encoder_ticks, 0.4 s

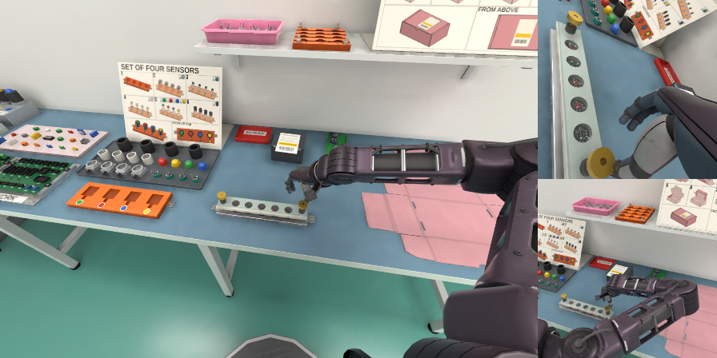R joints 101 62 -117 120 57 -44 50, 477 -176 70, 0 0 -100, 91 41 0, 41, tips 6 10 104, 20 63 106, 6 64 105, -8 34 55, -17 33 50. Torso joints 598. Base. Head -12 46. Camera 130 -20 520, 68 -14 -72, -21 -98 0
3201,2748,713,3418,2696,1545,2615,41,6,10,104,20,63,106,6,64,105,-8,34,55,-17,33,50,598,0,0,2048,1912,2572

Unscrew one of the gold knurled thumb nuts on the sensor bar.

3220,2722,697,3445,2670,1529,2677,33,12,19,104,20,64,106,6,64,105,-8,34,55,-17,33,50,595,0,0,2048,1912,2572
